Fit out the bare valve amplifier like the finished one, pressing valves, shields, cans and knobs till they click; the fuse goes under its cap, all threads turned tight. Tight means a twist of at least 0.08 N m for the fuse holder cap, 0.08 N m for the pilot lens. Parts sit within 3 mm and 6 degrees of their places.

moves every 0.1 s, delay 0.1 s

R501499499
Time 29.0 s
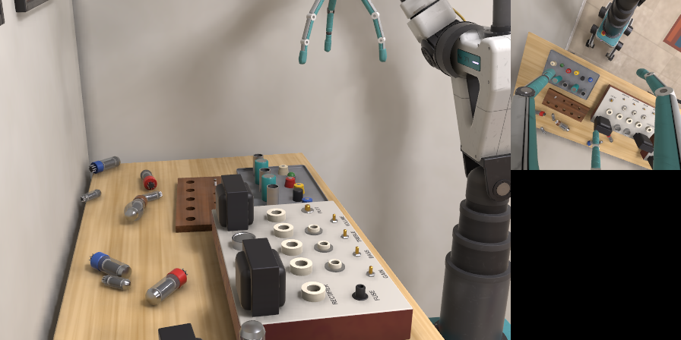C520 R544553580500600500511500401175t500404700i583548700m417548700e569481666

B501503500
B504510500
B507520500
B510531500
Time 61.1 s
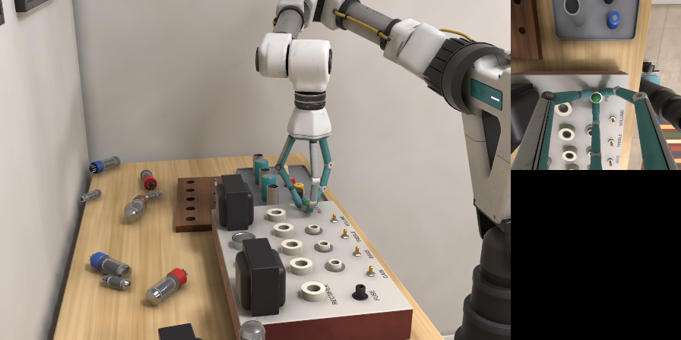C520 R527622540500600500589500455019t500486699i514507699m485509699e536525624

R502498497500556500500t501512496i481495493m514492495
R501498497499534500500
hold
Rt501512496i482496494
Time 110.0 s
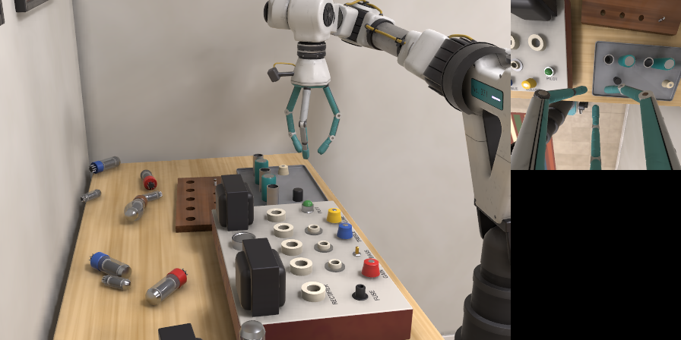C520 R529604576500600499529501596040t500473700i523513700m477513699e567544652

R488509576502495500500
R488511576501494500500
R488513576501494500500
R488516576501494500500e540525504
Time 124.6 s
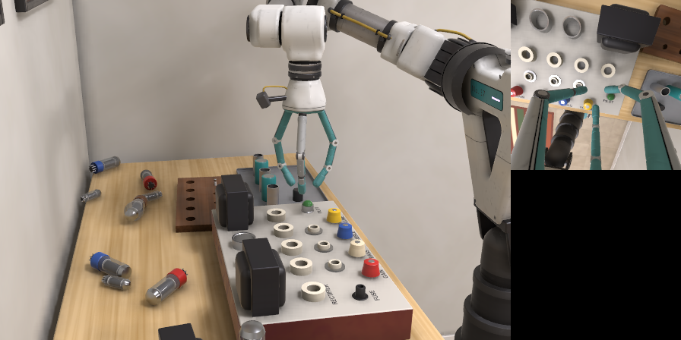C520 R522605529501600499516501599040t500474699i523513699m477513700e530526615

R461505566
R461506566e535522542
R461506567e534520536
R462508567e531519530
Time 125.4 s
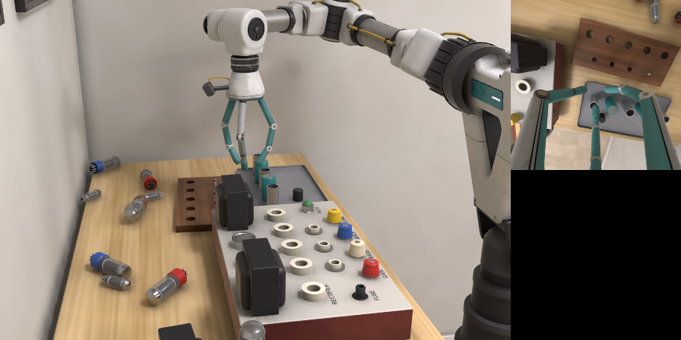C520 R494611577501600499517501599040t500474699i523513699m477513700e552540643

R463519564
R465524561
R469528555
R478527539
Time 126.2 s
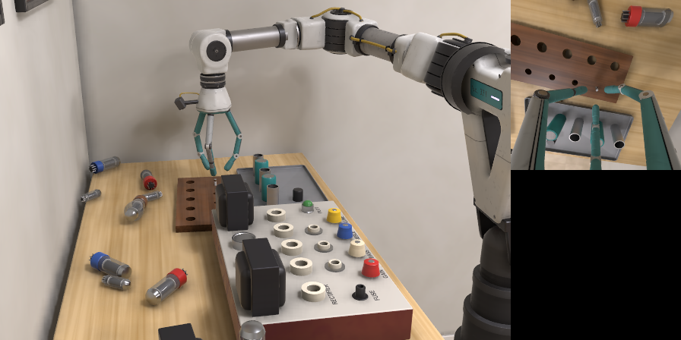C520 R476626608501600500517500599040t500474699i523513699m477513700e556548647

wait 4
R501498498
hold
hold
R500503499t500505500i496498500m505497500e498499499
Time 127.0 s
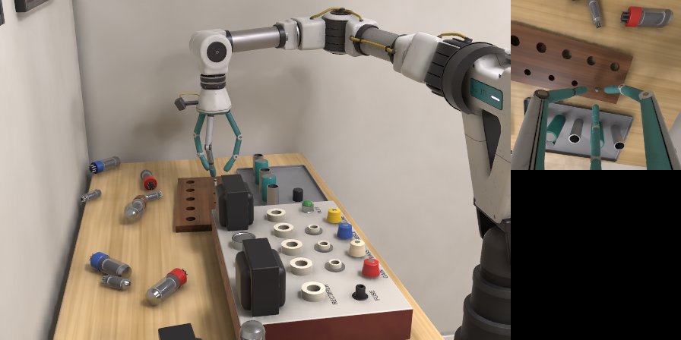C520 R476627607500600500517500599040t500474699i523513699m477513700e556549647

R499508499499500500500t500511500i491495500m510494500e498500499
R499513499t500511500i490494500m510495500
R500515499t500502499i496498499m504498498
R501514499t500505498i493496498m508496497
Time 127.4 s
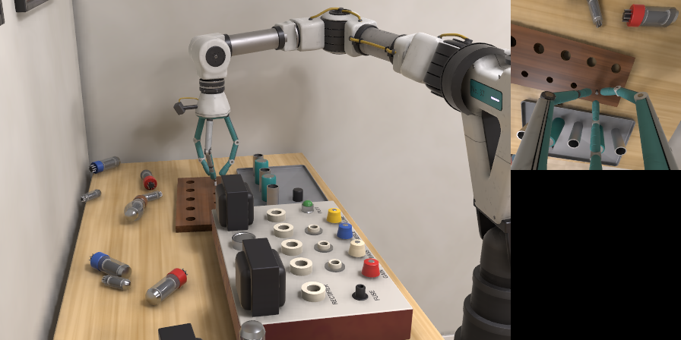C520 R475630607500600500517500599019t500484699i514508699m487508700e555548646

R501510499t500499500i501500500m499500500
R501506499t500504500i496498500m504498500
Rt500503499i496498499m504498499
Rt500504499
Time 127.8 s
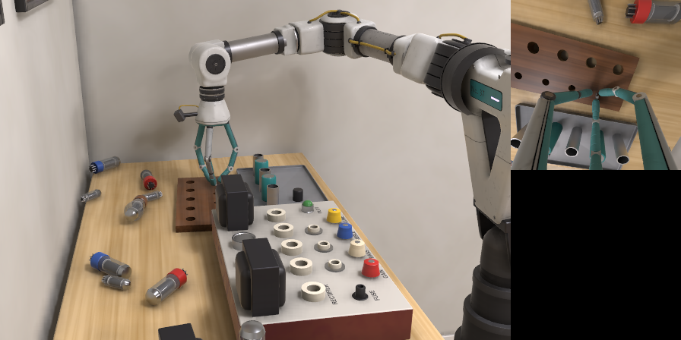C520 R475634607500600499517500599013t500486698i511506698m490506698e555550646

Rt500499501i502501501m497502501
Rt500499501i500500501m499500501
Rt500502500i496498500m503498500
Rt500499501i502501501m498501501
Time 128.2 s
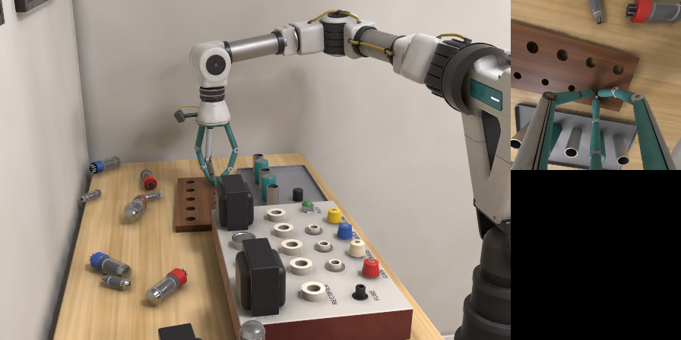C520 R475634607500600499517500599010t500487699i510506699m491505698e555550646

Rt500502501i498499501m502499501
hold
Rt500502501i498499501m502499501
Rt500502500i498499500m502499500
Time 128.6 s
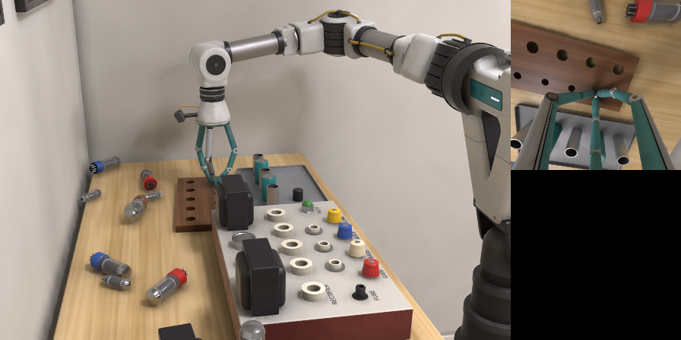C520 R475634607500600499517500599007t500489699i508505700m492504699e555550646

Rt500502500i497499500m502499500
Rt500503500m503499500
Rt500503500i496498499
Rt500503499i496498498
Rt500504499m504498499
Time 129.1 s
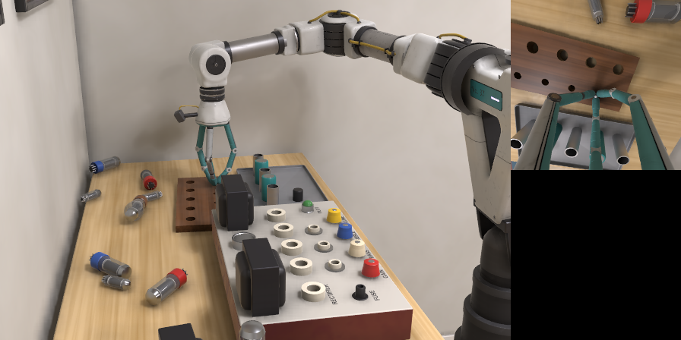C520 R475634607500600499517500599004t500492700i507504700m493504700e555550646

Rt500505498i496497498
hold
hold
R501495499
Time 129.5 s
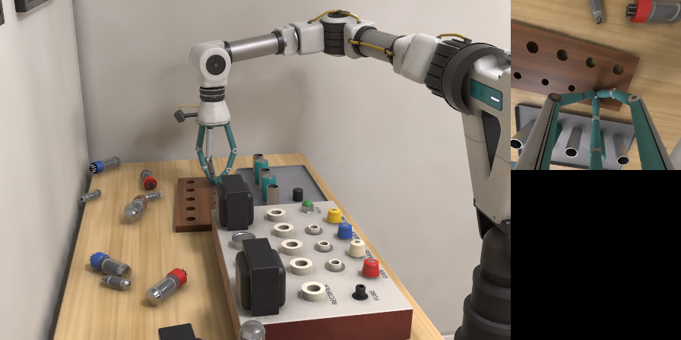C520 R475634607500600499517500599003t500493699i507504700m493505701e555550646

R501491499
R501485499
R501479499
R502473498
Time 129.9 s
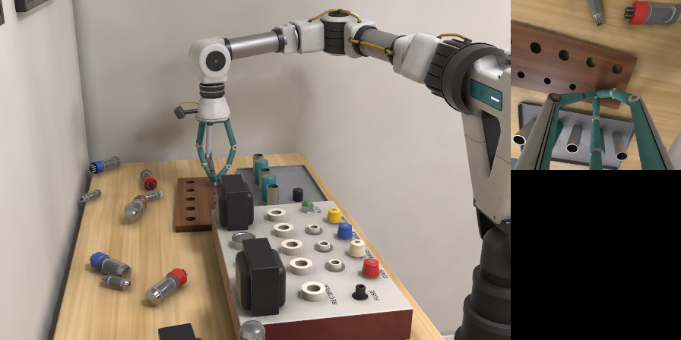C520 R475631607500600499517500599003t500493699i507504700m493505701e555549646

R504467493
R510463479
R517461463500499500500
R522464449e494485493
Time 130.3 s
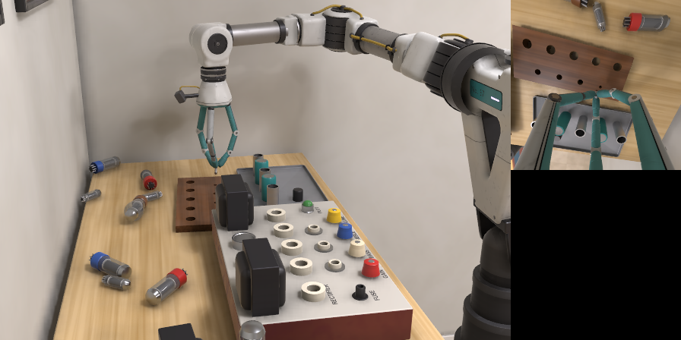C520 R477620603500600499517501599003t500493699i507504700m493505701e556547646

R526470443
R527476440
R528480438
R528483437500499499500
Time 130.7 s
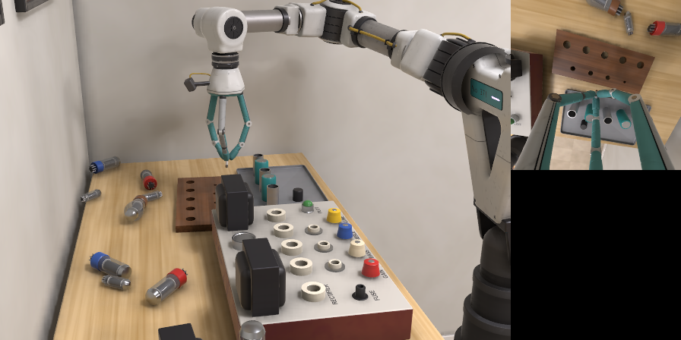C520 R485610584500600500516500599003t500493699i507504700m493505701e553542644

R528485437e479486481
R529487437e478484478
R529487437e477484476
R529489437e475485472
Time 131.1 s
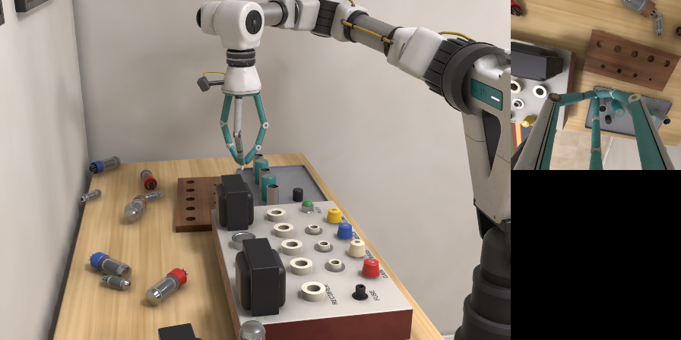C520 R495605562500600500515500599003t500493699i507504700m493505701e545536637

R529490436500499500500e474485470
R529491436e473484465
R529492436e473483460
R529492436e474483457
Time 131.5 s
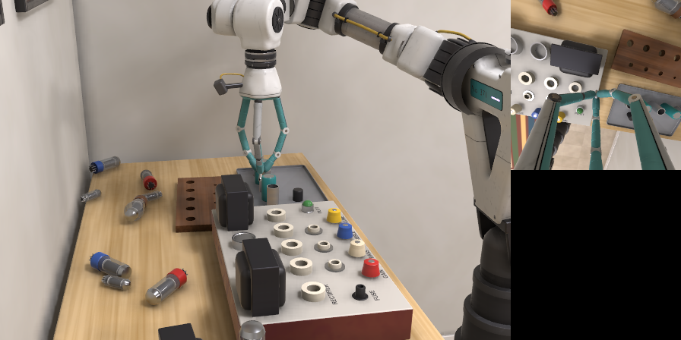C520 R505602540500600501515499599003t500493699i507504700m493505701e535530625

R529493436e475484453
R529494436e477484451
R529495436499499500500
R529496436
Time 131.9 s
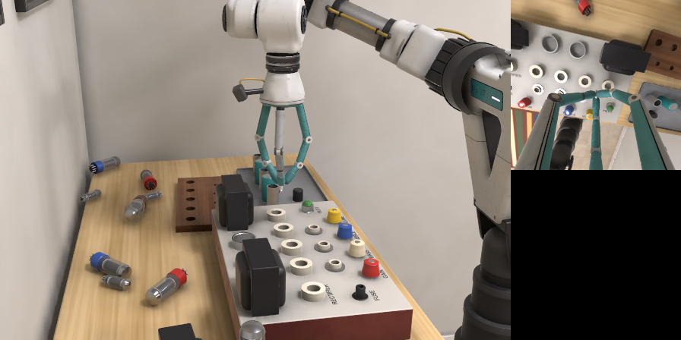C520 R514600518500600501514499599003t500493699i507504700m493505701e526523607

R529497436
R529499437e487489440
R529500436
R529501436500499500500
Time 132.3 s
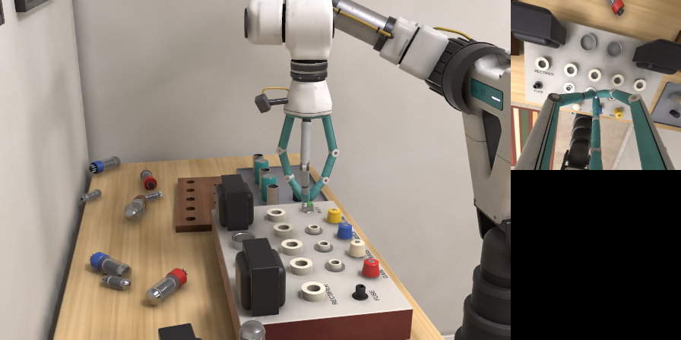C520 R524600496500600501514499599003t500493699i507504700m493505701e520518586

R529503436
R529506436
R529509438
R527516442e503506442
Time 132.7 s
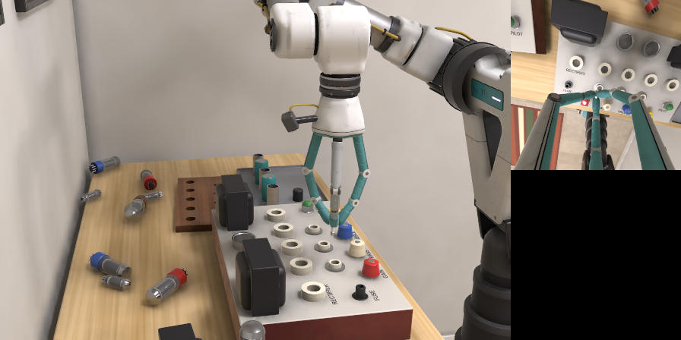C520 R533601474500600501513499599003t500493699i507504700m493505701e518516562

R523522450499499500500e505507449
R516523466e503508466
R508518483e500508484
R503511495e498507495
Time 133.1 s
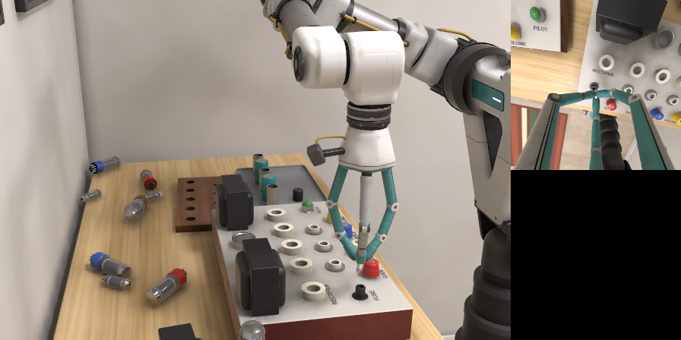C520 R541608458500600501512499599003t500493699i507504700m493505701e519518543

Re497505502
hold
hold
hold
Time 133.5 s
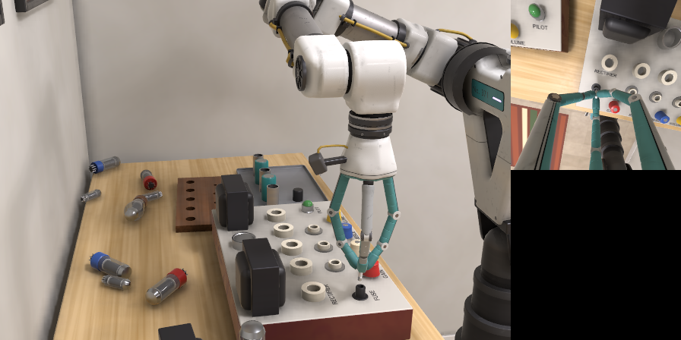C520 R541610458500600500512500599003t500493699i507504700m493505701e519519542

hold
hold
R501500500
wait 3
R502501499
R503504498
R503506498
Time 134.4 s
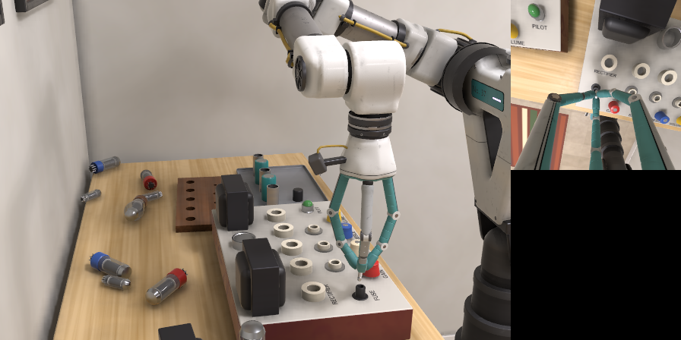C520 R541611458500600500512500599003t500493699i507504700m493505701e519520542

R503507499
R502506499
R502505499
R501502499
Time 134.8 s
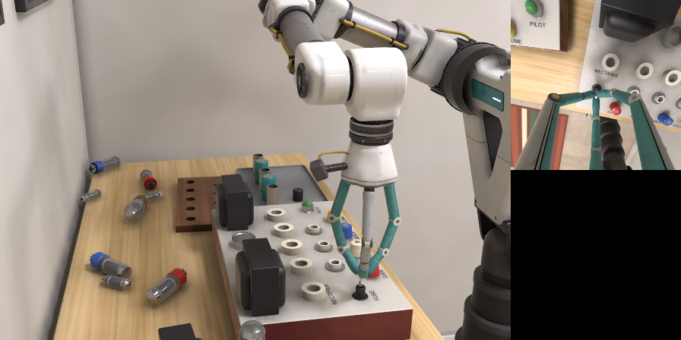C520 R541613458500600500512500599003t500493699i507504700m493505701e519521541

hold
hold
R501503500
R501506499
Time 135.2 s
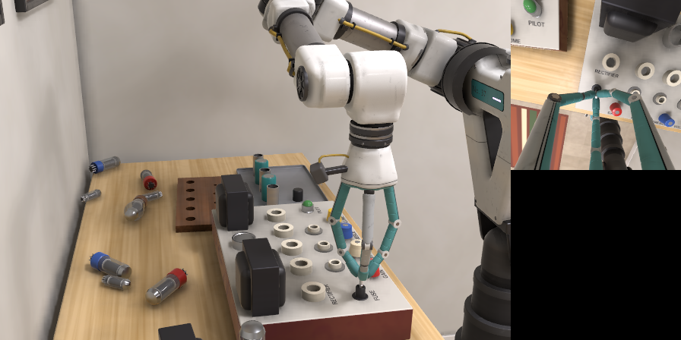C520 R541614457500600500512500599003t500493699i507504700m493505701e519521541

R500509499
R500508499
R501506499
hold
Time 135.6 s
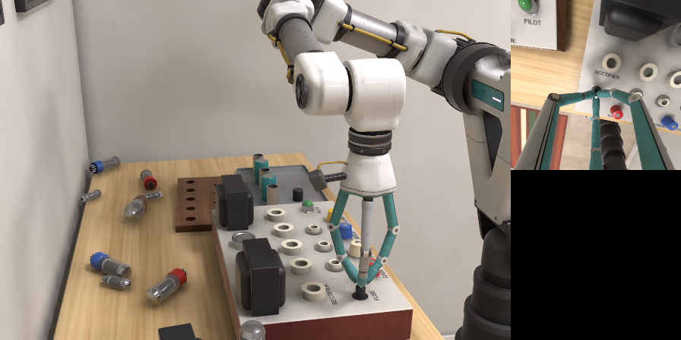C520 R541617457500600500512500599003t500493699i507504700m493505701e518522540

hold
hold
Rt500501500i497498499m503498499
Rt500501500i499499500m501499500
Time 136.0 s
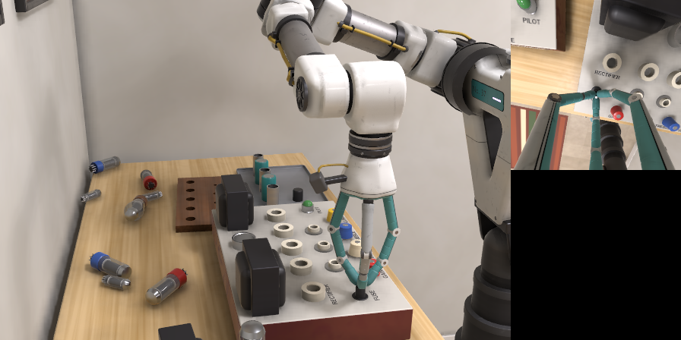C520 R541617457500600500512500599003t500493699i507504700m493505701e518523540

Rt500499500i501500500m499500500
Ri501501500m499501500
Rt500498500i502501500m498501500
Rt500498500i502501500m498502500
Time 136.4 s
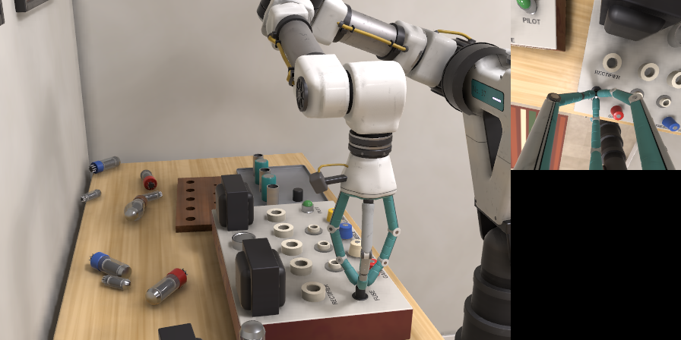C520 R541617457500600500512500599006t500492700i508505700m492505701e518523540

Rt500494500i505503500m494503500
Rt500494500i504502499m495503499
Rm497501499
hold
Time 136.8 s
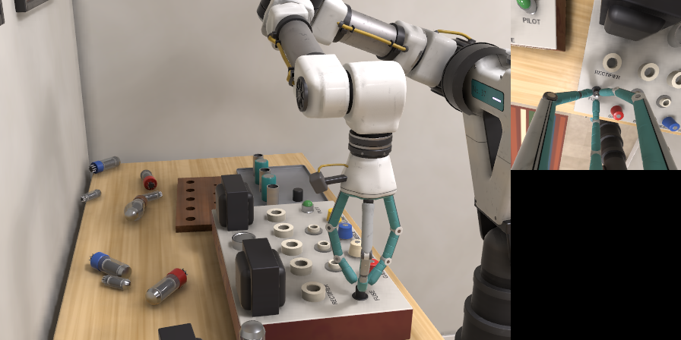C520 R541617457500600500512500599017t500485700i513508700m487508700e518523540

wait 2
R501494499t500495500i505502500m496502500
R500488502500499501500t500492500i507504500m494504500
R499478513500493501500
R497472528500484500500
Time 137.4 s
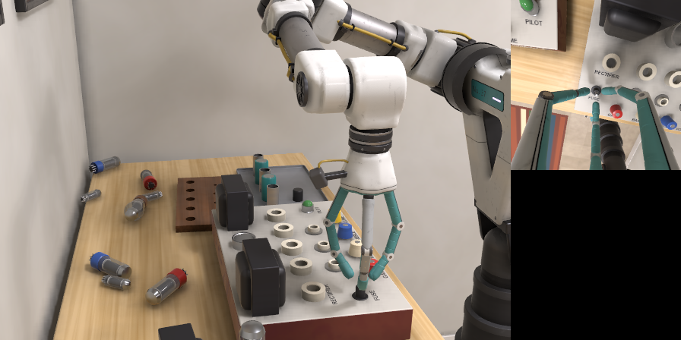C520 R541615458500600500511500599030t500478700i519510699m482511700e518522541

R495472546500476500500
R494479560500471500500
R493486569500469500500e495503573
R493492572500468500500
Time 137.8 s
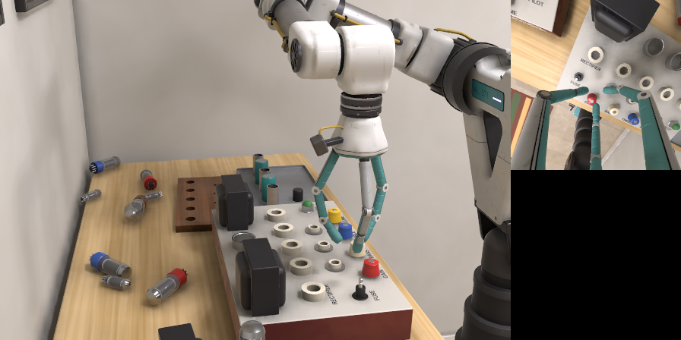C520 R539607474499600499483501598034t500477700i520512699m480512700e517520556

R493494572501468500500
R493497572501468500500
R493498571501467500500e513518578
R493500571501467500500e519521579
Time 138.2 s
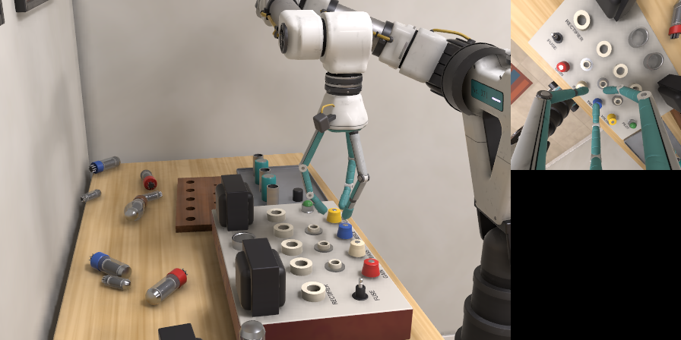C520 R536605500499600499447501585034t500477700i520512699m480512700e517523583

R493501571501467500500e526522579
R493502571501468500500
R493503571501468500500
R493504571502467500500
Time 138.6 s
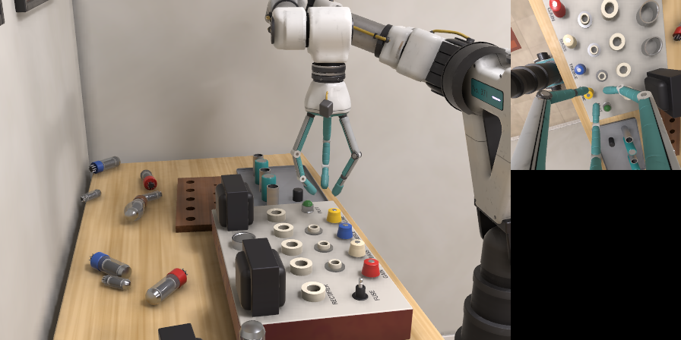C520 R533606525500600498418501558034t500477700i520512699m480512700e525531611

R493505571502467500500e553528567
R493506571501467500500e559527564
R493508571501467500500e564528558
R493509570501467500500e568528552
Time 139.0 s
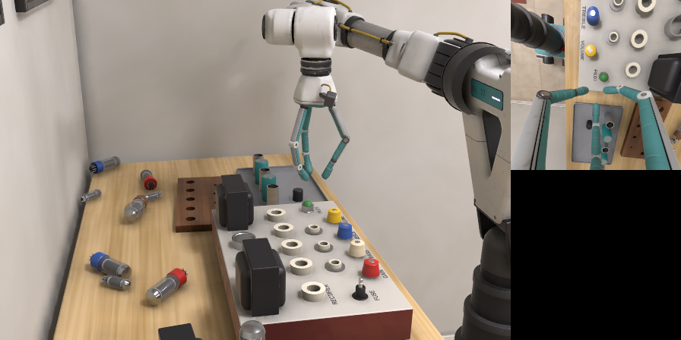C520 R530608551500600499402501522034t500477700i520512699m480512700e542541635

R493512570501467500500
R493515569501468501500
R493519566501468500500
R494522559501470500500
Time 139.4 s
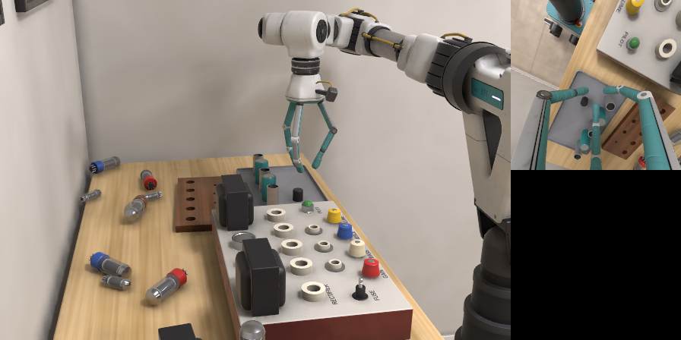C520 R527613575500600498401500483034t500477700i520512699m480512700e566550652

R496523543501476500500
R498520526501483501500
R499513511501490501500
hold
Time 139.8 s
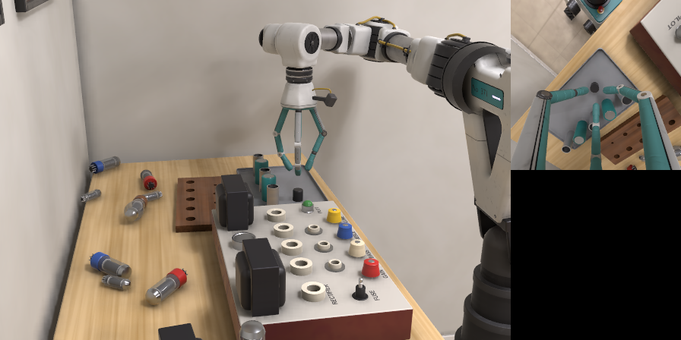C520 R525620590501600499410500457034t500477700i520512699m480512700e581556657

hold
hold
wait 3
R501498498
hold
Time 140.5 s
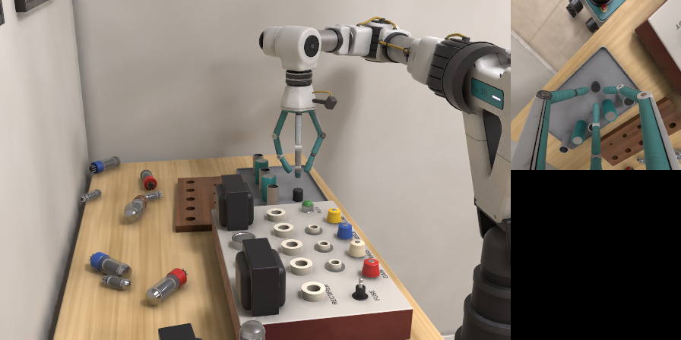C520 R525622590501600499411500455034t500477700i520512699m480512700e582556658

hold
hold
R502502499
R503508499
R504517499
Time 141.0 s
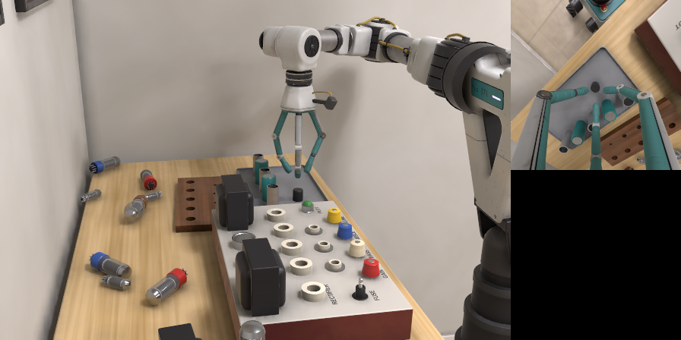C520 R525622590500600500411500455034t500477700i520512699m480512700e582556658

R504524499
R503527499
R502524499
R501517499
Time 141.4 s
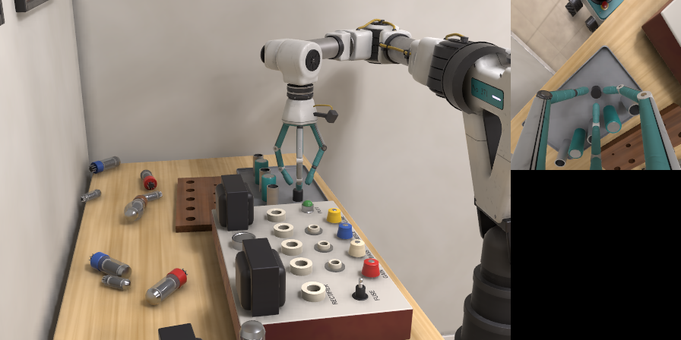C520 R526630590501600500411500455034t500477700i520512699m480512700e583557658

R501511499
hold
R501502499
hold
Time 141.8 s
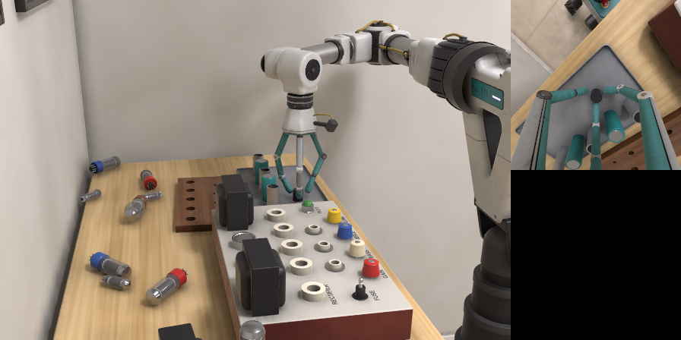C520 R526634590501600499411500455034t500477700i520512699m480512700e583558658

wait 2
Rt500506500i496498500m505497500
hold
Rt500506500i496498500m505497500
Rt500506500i496498500m505497500
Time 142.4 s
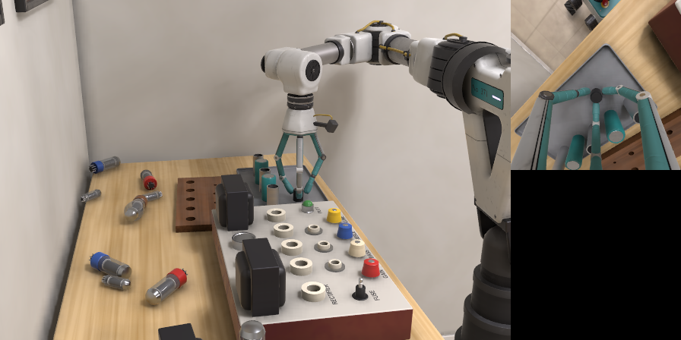C520 R526635590501600499411500455025t500482700i517510699m484510700e583558658

Rt500506500i496497500m505496500
Rt500503499i497498499m504497498
Rt500506497i492495497m509494496
Rt500510496i487492495m514492494
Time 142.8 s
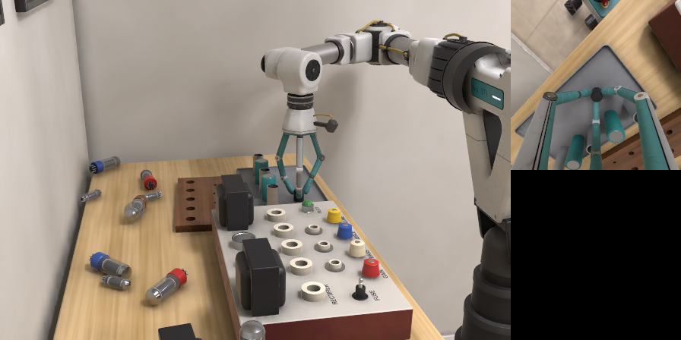C520 R526635590501600499411500455021t500484701i516510700m486509701e583558658

R501496499t500512496i486491494m515492494
R501491499t500511496
R501480495501499501500
R502467487501496501500
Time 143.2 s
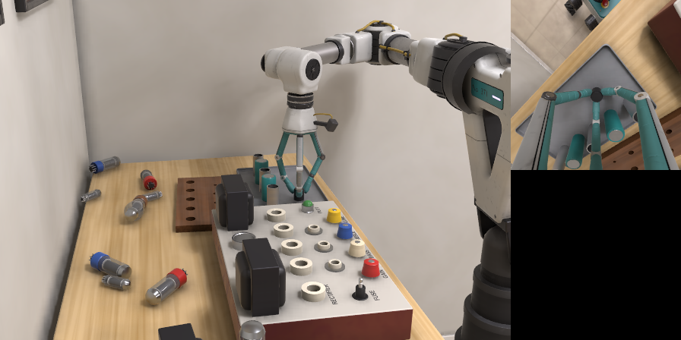C520 R526634590501600499411500455019t500485699i515509699m487508699e583558658

R504459474500492500500
R505460458500488500500
R507465446500486500500e451482483
R508471438500485500500e443477475
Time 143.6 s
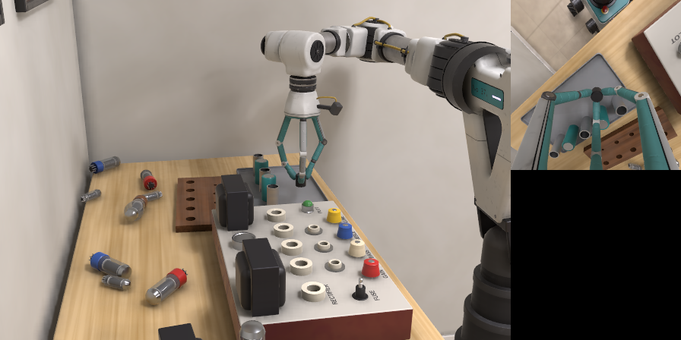C520 R527622583500600500414500448019t500485699i516509699m488508699e576556656

R509475435500486500500
R509479434500486500500
R509481433500485500500
R508483433500485500500e442479452
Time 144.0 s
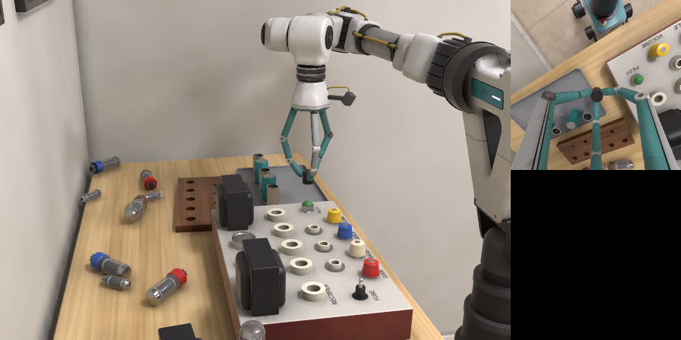C520 R529613561499600500425500434019t500485699i516509699m488508699e554547645

R509485432499485499500e447479448
R509486432499486500500e451479442
R509487432499486500500e456481440
R509489432499485500500e460483435
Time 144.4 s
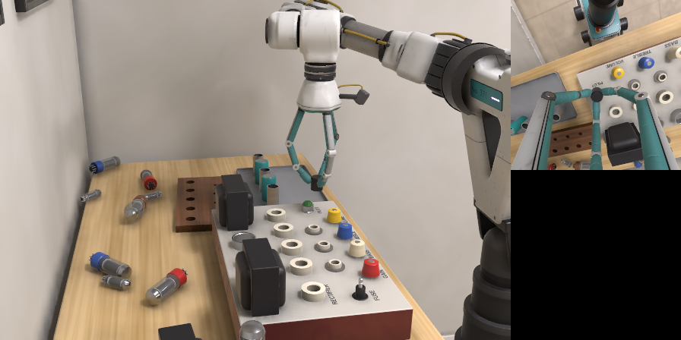C520 R532608538500600501438500422019t500485699i516509699m488508699e533539625

R509490432500485500500e465485433
R509491432499485500500e470489432
R510492431499486500500e476491434
R509494432499486500500e481493434
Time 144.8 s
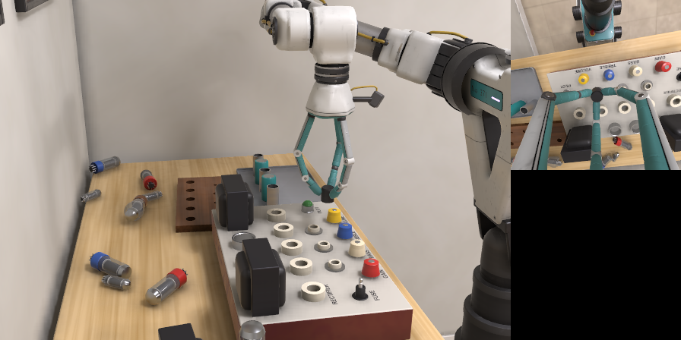C520 R534605517500600501451501413019t500485699i516509699m488508699e519532600

R509495432499485500500
R509496431499485501500
R509498431499485501500
R509500431499486501500e498500433
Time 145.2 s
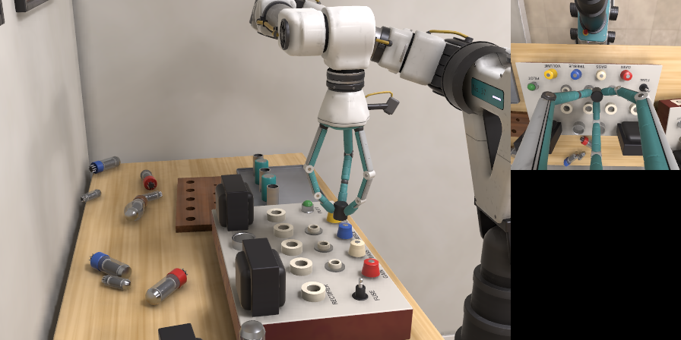C520 R537602491500600500469500405019t500485699i516509699m488508699e513530575

R509503433500486500500e502501435
R509507436500486500500t500510497m512492495
R507512447499488500500
R505514463499491501500
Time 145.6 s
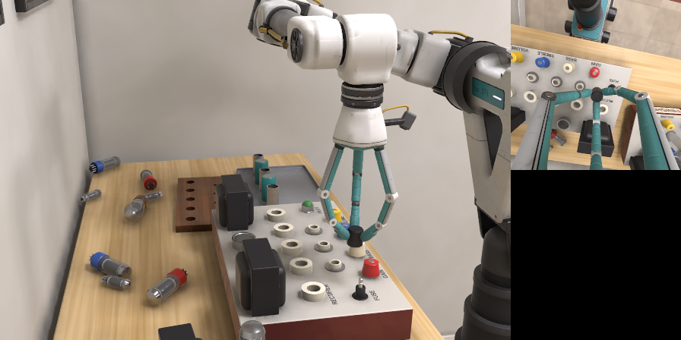C520 R539603470500600501484501401019t500485699i516509699m488508699e513530551

R503512480499494501500
R502507492
R501502497499499500500
R501500499
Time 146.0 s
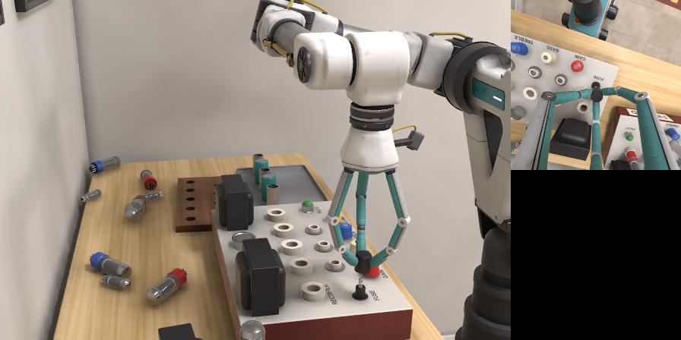C520 R541608457499600500495500400019t500485699i516509699m488508699e514533542

hold
hold
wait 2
R502500500
hold
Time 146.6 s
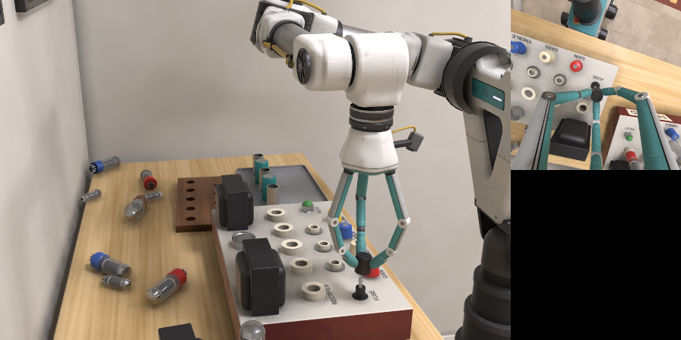C520 R541608457500600500495500400019t500485699i516509699m488508699e514533542

hold
R501499500
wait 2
Rt501510497i486490494m512493496
R501501500
R500505501
